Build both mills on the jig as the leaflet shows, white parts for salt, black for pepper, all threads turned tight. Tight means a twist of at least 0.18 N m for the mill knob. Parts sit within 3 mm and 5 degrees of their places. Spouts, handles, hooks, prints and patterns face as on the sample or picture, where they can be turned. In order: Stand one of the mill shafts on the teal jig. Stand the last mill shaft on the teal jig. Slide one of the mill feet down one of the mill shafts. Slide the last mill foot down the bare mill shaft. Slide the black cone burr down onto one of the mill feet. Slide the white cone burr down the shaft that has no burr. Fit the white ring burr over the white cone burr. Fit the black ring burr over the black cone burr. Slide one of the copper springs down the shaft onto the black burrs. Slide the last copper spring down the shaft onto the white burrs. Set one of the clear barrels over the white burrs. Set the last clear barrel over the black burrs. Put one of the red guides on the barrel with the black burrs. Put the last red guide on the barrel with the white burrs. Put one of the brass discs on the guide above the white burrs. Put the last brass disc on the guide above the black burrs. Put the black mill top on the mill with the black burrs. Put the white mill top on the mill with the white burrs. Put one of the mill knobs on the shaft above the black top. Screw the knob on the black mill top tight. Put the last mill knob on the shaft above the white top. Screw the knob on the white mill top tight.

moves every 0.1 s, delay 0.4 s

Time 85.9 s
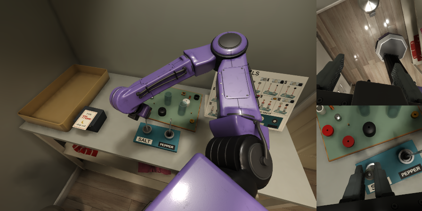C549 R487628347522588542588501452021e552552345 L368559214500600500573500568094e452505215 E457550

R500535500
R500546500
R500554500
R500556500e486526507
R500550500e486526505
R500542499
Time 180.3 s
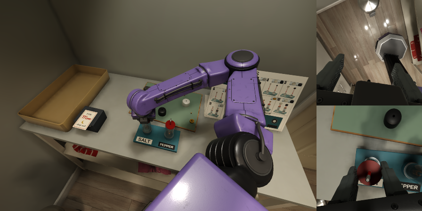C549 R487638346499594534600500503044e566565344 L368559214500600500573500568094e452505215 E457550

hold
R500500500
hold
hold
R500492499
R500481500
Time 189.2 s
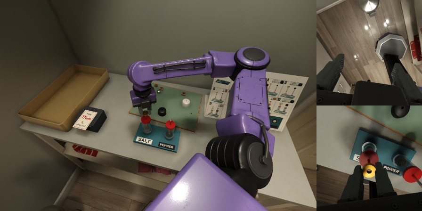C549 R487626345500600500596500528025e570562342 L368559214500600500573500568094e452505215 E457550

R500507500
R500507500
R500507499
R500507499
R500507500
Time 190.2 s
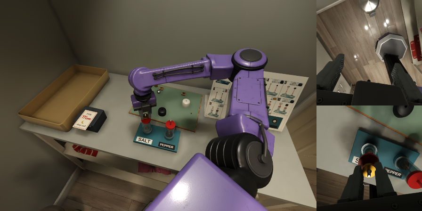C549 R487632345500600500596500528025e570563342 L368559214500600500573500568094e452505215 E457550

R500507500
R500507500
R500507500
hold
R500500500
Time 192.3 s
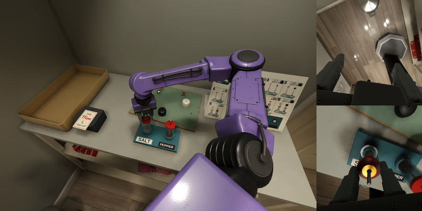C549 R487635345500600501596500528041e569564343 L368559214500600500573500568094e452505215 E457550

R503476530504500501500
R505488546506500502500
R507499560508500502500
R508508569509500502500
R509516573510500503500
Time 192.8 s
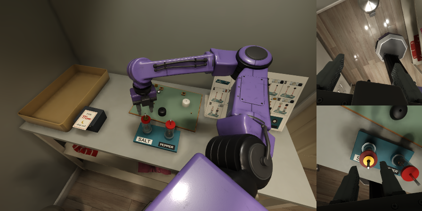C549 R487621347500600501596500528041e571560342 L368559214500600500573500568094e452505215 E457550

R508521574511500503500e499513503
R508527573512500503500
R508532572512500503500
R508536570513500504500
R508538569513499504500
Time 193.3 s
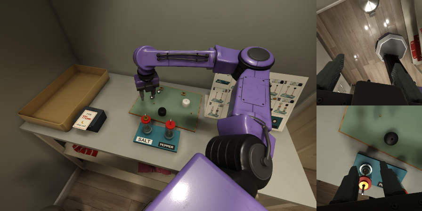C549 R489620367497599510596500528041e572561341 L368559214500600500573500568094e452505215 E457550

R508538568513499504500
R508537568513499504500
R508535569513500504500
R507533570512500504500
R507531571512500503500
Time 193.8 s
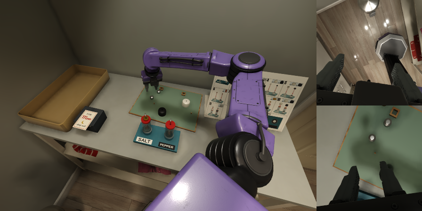C549 R492632394493597524596500528041e570566343 L368559214500600500573500568094e452505215 E457550

R507531571511500503500e465521510
R507531564511500503500e463526508
R506531555509500503500
R504530539507499502500
R502527525
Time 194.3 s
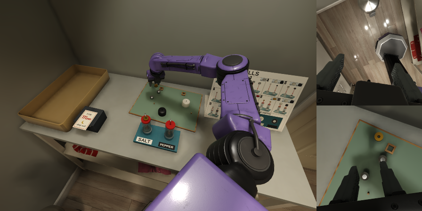C549 R495645420489592538596500528041e561570346 L368559214500600500573500568094e452505215 E457550

R501519513
R500511506502500500500
hold
hold
hold
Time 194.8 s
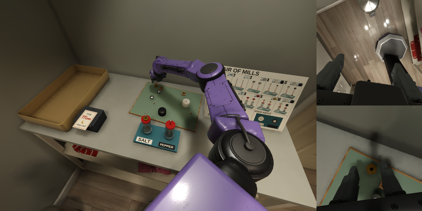C549 R498657441486587547596500529041e547580348 L368559214500600500573500568094e452505215 E457550

R499508499
R499516499
R499522499
R499521499
R500515499
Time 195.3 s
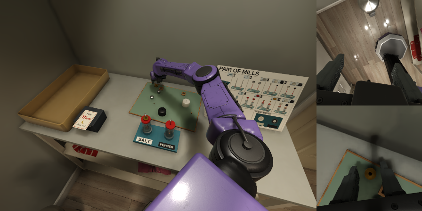C549 R498659442486587548596500529041e546581348 L368559214500600500573500568094e452505215 E457550

hold
hold
R500500500500500501477
R500500500
hold
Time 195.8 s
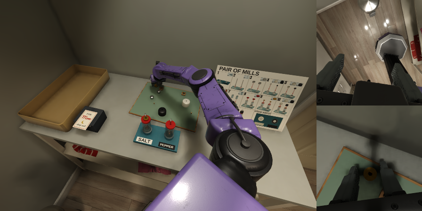C549 R498666441486587548596500529041e543585348 L368559214500600500573500568094e452505215 E457550

hold
hold
hold
R500489500500500499490
R500479499500501499500
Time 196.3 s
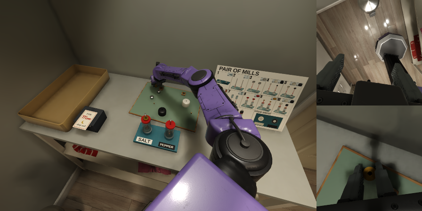C549 R498666441485586548596501529025e543585348 L368559214500600500573500568094e452505215 E457550

R501468494500504500500
R503463485500508500500e528474501
R507463470500514500500e539469499
R510466456500519500500
R512470446500523500500
R513474440500525500500
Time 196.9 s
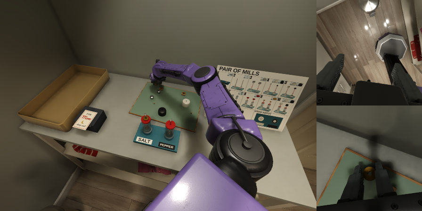C549 R498661441487586548596500527025e545582348 L368559214500600500573500568094e452505215 E457550

R513477439500526500500
R512477440499526500500
R512476442499526500500
R512474444499526500500e518494493
R512472446500526499500e514495494
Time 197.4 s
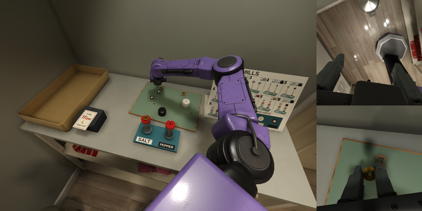C549 R502648421501586550600500498025e563570345 L368559214500600500573500568094e452505215 E457550

R511470448500527499500
R511468450500527499500
R510466451499527499500
R511466451499526499500
R511467450499526499500
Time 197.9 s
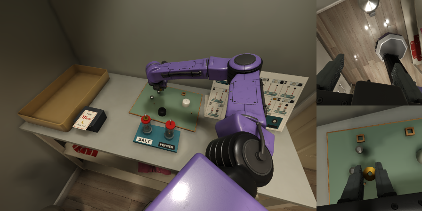C549 R506638400517586547594501465025e571567342 L368559214500600500573500568094e452505215 E457550

R511469448499526499500
R511471445499526499500
R511473442499526499500
R511475440499527499500e500481496
R512478436499527499500
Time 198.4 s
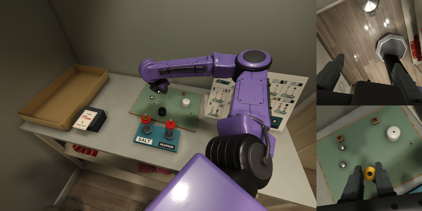C549 R510625381531587539577501436025e573562341 L368559214500600500573500568094e452505215 E457550

R512482434499527499500
R512487432499525499500
R512492434499523499500
R510502444499519499500
R508511458499514499500
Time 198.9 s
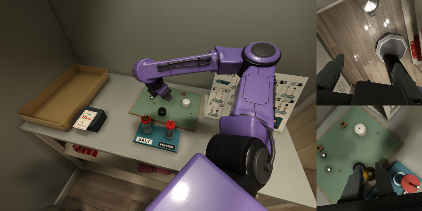C549 R514617359542587526551501414025e573555339 L368559214500600500573500568094e452505215 E457550

R505519475
R502522488e496509505
R501518495
hold
hold
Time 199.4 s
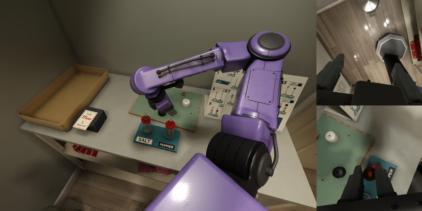C549 R517617339548587515530500405025e572549338 L368559214500600500573500568094e452505216 E457550

hold
hold
hold
hold
R499501501
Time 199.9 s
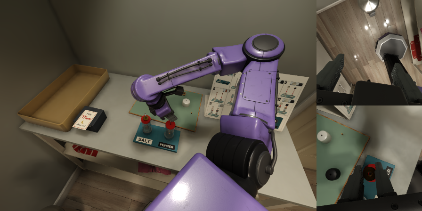C549 R517622338548587514529500404025e571551339 L368559214500600500573500568094e452505215 E457550

hold
R499503501
R499504500
R499506500
R500506500501500500500
R500507500
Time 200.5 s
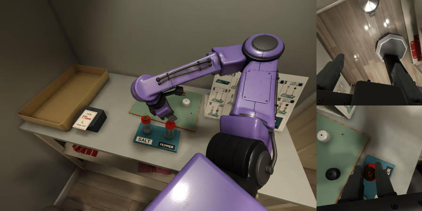C549 R517622338548587514529500404025e571551339 L368559214500600500573500568094e452505215 E457550

R500507500
R500507500
R500507500
R500507500
R500507500
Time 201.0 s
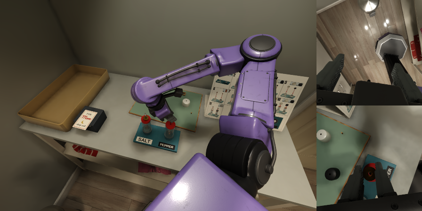C549 R517624338548586515529500404025e570552339 L368559214500600500573500568094e452505215 E457550

R500508500
R500508500
R500507500
R500507500
R500507500
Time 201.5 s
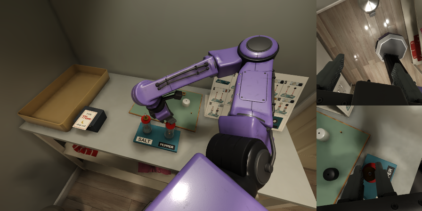C549 R517627338548586515529501404025e570553340 L368559214500600500573500568094e452505215 E457550

R500507499
R500507500
R500507500
R500508500
R500508500
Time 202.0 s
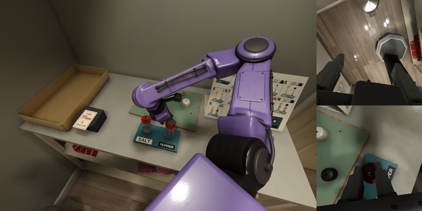C549 R517630338548586515529501404025e569554340 L368559214500600500573500568094e452505215 E457550

R500508500
R500507500
R500507499
R500507500
hold
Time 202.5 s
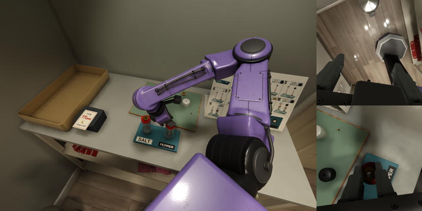C549 R517633338548586515529501404025e568555341 L368559214500600500573500568094e452505215 E457550

R500500500
hold
hold
hold
hold
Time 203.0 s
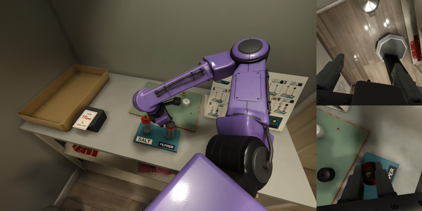C549 R517635339548586515529501404025e567555342 L368559214500600500573500568094e452505216 E457550

hold
R500500500500500500516
hold
R500500500
hold
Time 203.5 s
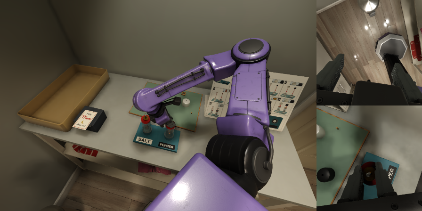C549 R517634338548586515529501404025e568555342 L368559214500600500573500568094e452505215 E457550

R498498499
R492491498
R484482496
R476472494
R472467495499500501524
R474468503
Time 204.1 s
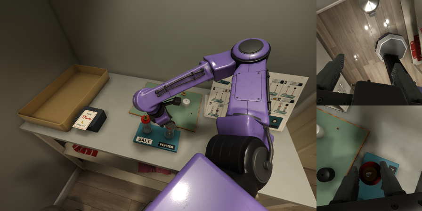C549 R517634338548586515529500404041e567555341 L368559214500600500573500568094e452505215 E457550

R480474514499500502500e493489498
R489482530499501503500e504501499
R496489544499501504500e513511501
R500494554499500505500
R502499556499500505500
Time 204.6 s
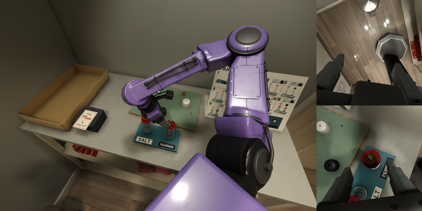C549 R508623338547587514529500404065e560546341 L368559214500600500573500568094e452505215 E457550

R502506552499500504500
R502514545499500504500
R502527540499500504500
R502539538499500505500
R502552538499500505500e498529508
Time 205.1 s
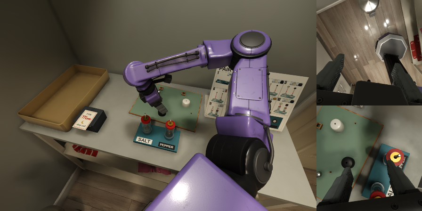C549 R506621356542590512528500404065e564551341 L368559214500600500573500568094e452505215 E457550

R502559537499500506500e495529508
R501560532e494526507
R501557526500499505500
R500547517
R500536510
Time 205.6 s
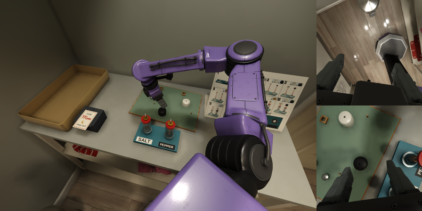C549 R507635371537592510527499404065e564559344 L368559214500600500573500568094e452505215 E457550

R500523504
hold
R500505500500500501500
hold
hold
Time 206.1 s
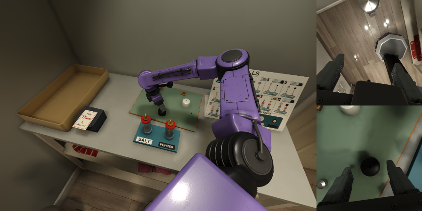C549 R507651378533594510528500404065e561565345 L368559214500600500573500568094e452505215 E457550

R500501500
R500508500
R500516500
R500524500
R500528500
R500526500
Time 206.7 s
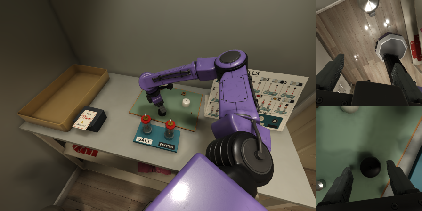C549 R507653378533594510528500404065e561566346 L368559214500600500573500568094e452505215 E457550

R500522500
R500514500
hold
hold
R500501500500500500474
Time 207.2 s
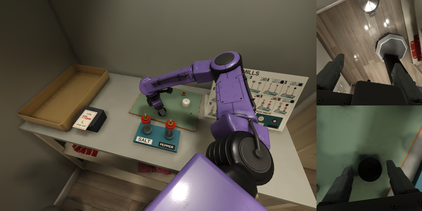C549 R508661378533594510528500404065e558568347 L368559214500600500573500568094e452505215 E457550

R500500500
hold
hold
hold
hold
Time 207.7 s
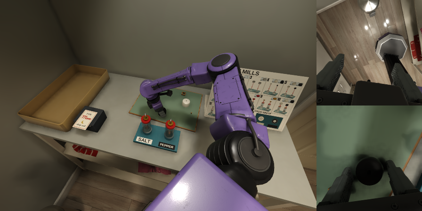C549 R507665378533594510528500404057e557569347 L368559214500600500573500568094e452505215 E457550

R500489500e505499499
R500478499e511494497
R501466494500502500500e515491496
R503460487500503500500
R505458476500505500500
R507457466500506500500
R509455459500507499500
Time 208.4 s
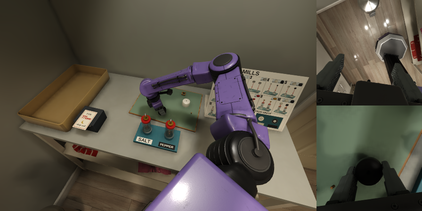C549 R508661378532594510528500404048e558569347 L368559214500600500573500568094e452505215 E457550

R509450456500508499500
R509444456499509499500e525490488
R509439457499510499500
R509439458499510499500
R509443459499509499500
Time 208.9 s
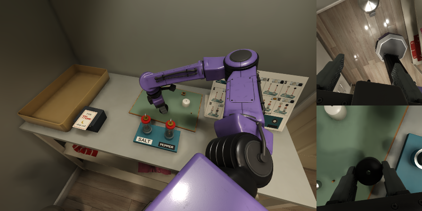C549 R510643366533594508521501402048e569563343 L368559214500600500573500568094e452505215 E457550

R509452457499508499500
R509462456499507499500
R508477459500506499500
R508491465500505499500
R505505476
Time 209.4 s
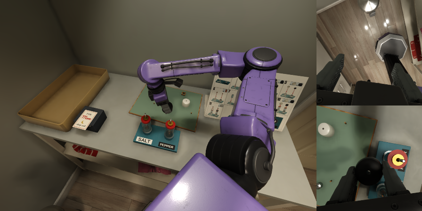C549 R513622350533594503509501400048e577559338 L368559214500600500573500568094e452505215 E457550

R503514486
R501514494499501500500
hold
hold
hold
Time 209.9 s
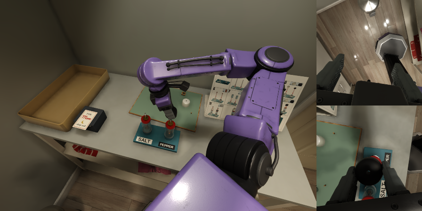C549 R515617339534594502503501400048e580558336 L368559214500600500573500568094e452505215 E457550

hold
hold
R501501500
R501501499
R501503499
R501504499
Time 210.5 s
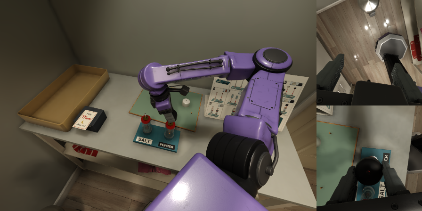C549 R515620338534594501502500400048e580559336 L368559214500600500573500568094e452505215 E457550

R500505499
R500506500
R500507500
R500507500
R500507500
R500507500
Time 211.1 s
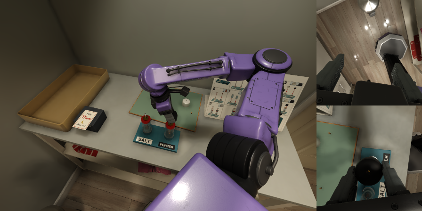C549 R516621337534594501502500400048e580560336 L368559214500600500573500568094e452505215 E457550

R500507500
R500507500
R500507500
R500507500
R500508500
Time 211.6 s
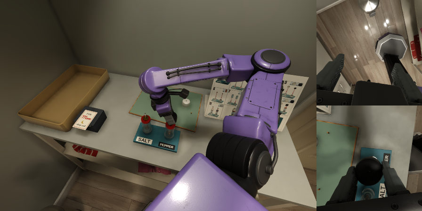C549 R516624337534594501502500400048e580560336 L368559214500600500573500568094e452505215 E457550

R500508499
R500507499
R500507500
R500507500
R500507500
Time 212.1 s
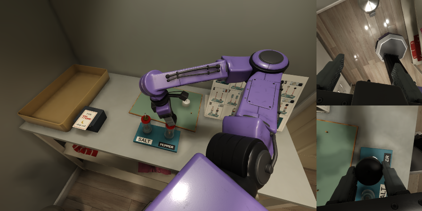C549 R516627338534594501502500400048e580561337 L368559214500600500573500568094e452505215 E457550

R500507500
R500507500
R500507500
R500507500
R500507499e500505501
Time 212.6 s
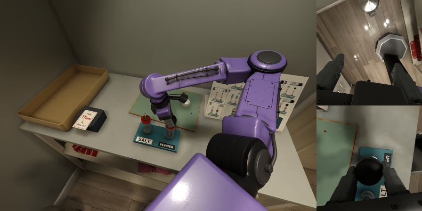C549 R516630337534594501502500400048e579562337 L368559214500600500573500568094e452505215 E457550

R500507500
R500505500
R500500500
hold
hold
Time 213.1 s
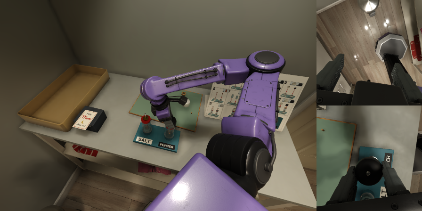C549 R516632337534594501502500400048e579562338 L368559214500600500573500568094e452505215 E457550

hold
hold
hold
R500500500500500500517
hold
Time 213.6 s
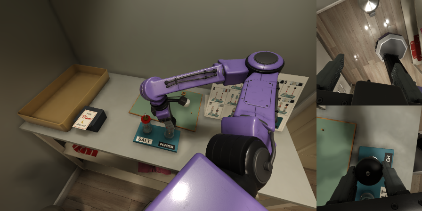C549 R516633337534594501502500400048e579563338 L368558214500600500573500568094e452505215 E457550

hold
hold
R500498499
R500491499
R500480500
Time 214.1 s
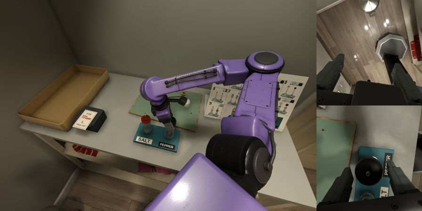C549 R516633337534594501502500400065e579563338 L368558214500600500573500568094e452505215 E457550

R500469500
R501460501
R504462506
R507469513
R513482524
R518493536
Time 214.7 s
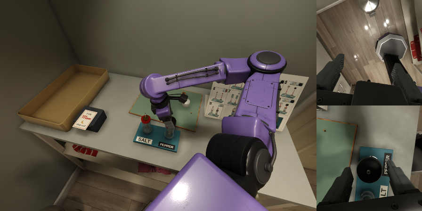C549 R516628337534594501502500400065e580562337 L368558214500600500573500568094e452505215 E457550

R524505547
R528515554
R530524557
R530531557
R529537555
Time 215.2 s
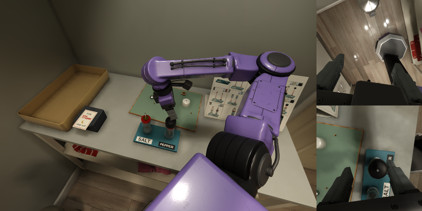C549 R520617345534594501502500400065e585564334 L368558214500600500573500568094e452505215 E457550

R529540554
R529541554
R529540555
R529538555
R528536555
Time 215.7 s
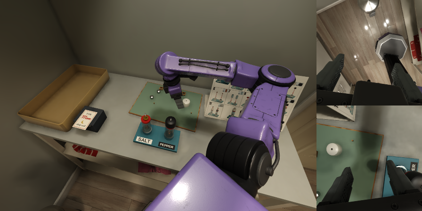C549 R529626364534594500502499400065e588571332 L368558214500600500573500568094e452505215 E457550

R524535549
R520534541
R514531529
R509527518
R504519510
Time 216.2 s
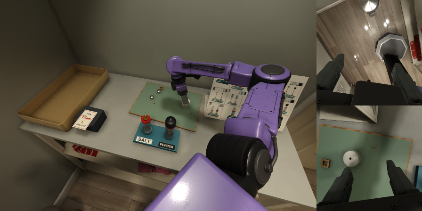C549 R540640384534594499502499400065e586570334 L368558214500600500573500568094e452505215 E457550

hold
hold
hold
hold
R500508500
